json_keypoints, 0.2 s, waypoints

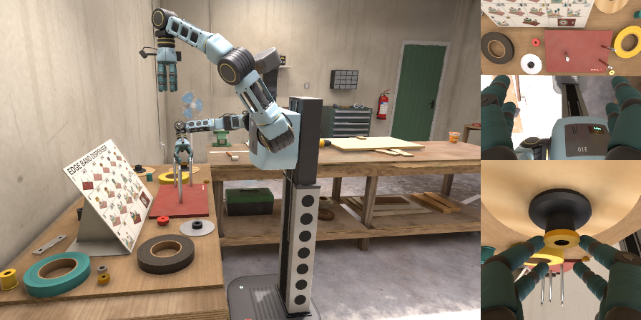R 436 -400 893, -10 67 -74, -99 -15 0, 36, tips 19 -25 132, 19 27 132, -19 23 131, -19 -23 131. L 448 118 1301, 0 0 -100, 0 -100 0, 112, tips 19 66 131, 19 -66 131, -19 -66 131, -19 66 131. Base. Camera 336 1197 1322, -13 -96 -26, -99 13 2
{"right": {"points": [447.8, -479.6, 981.6, 463.5, -395.6, 892.8, 408.0, -403.8, 893.0], "thumb": [18.5, -25.0, 131.6], "index": [18.6, 27.3, 131.9], "middle": [-18.6, 23.1, 131.2], "ring": [-18.6, -23.3, 131.1]}, "left": {"points": [448.7, 117.6, 1420.9, 448.4, 51.8, 1300.9, 448.5, 183.5, 1301.0], "thumb": [18.6, 66.1, 131.0], "index": [18.6, -66.1, 131.0], "middle": [-18.6, -66.1, 131.0], "ring": [-18.6, 66.1, 131.0]}, "base": [0.0, 0.0, 0.000]}

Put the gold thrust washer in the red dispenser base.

{"right": {"points": [447.9, -479.6, 981.4, 455.6, -396.7, 892.7, 416.1, -402.5, 892.8], "thumb": [18.5, -17.0, 128.6], "index": [18.6, 14.3, 127.9], "middle": [-18.6, 14.1, 128.2], "ring": [-18.6, -14.3, 128.1]}, "left": {"points": [448.6, 117.6, 1421.0, 448.3, 51.8, 1301.0, 448.3, 183.5, 1301.0]}}
